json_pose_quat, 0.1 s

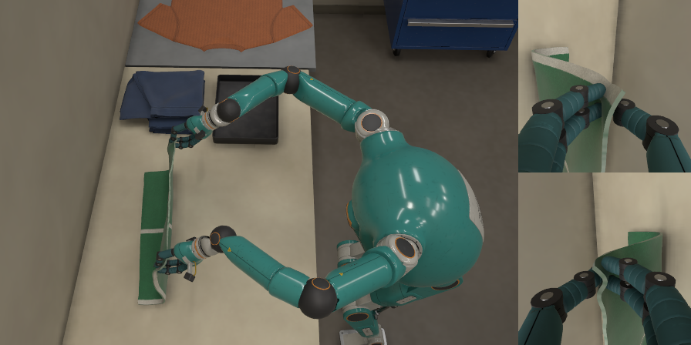R 732 -223 191, 78 0 -63, -63 0 -78, 0, tips 0 -7 147, 12 5 147, -12 6 147. L 733 224 192, 78 0 -63, 63 -1 78, 0, tips 0 7 146, 12 -7 148, -12 -6 147. Base. Camera 457 950 1651, 0 -58 -81, -100 0 0
{"right": {"position": [0.732, -0.223, 0.191], "rotation": [0.303, -0.638, 0.639, -0.305], "gripper": 0.000, "thumb": [0.000, -0.007, 0.147], "index": [0.012, 0.005, 0.147], "middle": [-0.012, 0.006, 0.147]}, "left": {"position": [0.733, 0.224, 0.192], "rotation": [0.302, 0.640, 0.635, 0.308], "gripper": 0.000, "thumb": [0.000, 0.007, 0.146], "index": [0.012, -0.007, 0.148], "middle": [-0.012, -0.006, 0.147]}, "base": [0.000, 0.000, 0.000]}

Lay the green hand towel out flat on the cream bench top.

{"right": {"position": [0.714, -0.224, 0.174], "rotation": [0.299, -0.640, 0.639, -0.304], "thumb": [0.000, 0.009, 0.138], "index": [0.012, -0.007, 0.141], "middle": [-0.012, -0.006, 0.141]}, "left": {"position": [0.715, 0.225, 0.175], "rotation": [0.300, 0.642, 0.638, 0.302], "thumb": [0.000, -0.008, 0.139], "index": [0.012, 0.006, 0.142], "middle": [-0.012, 0.007, 0.142]}}
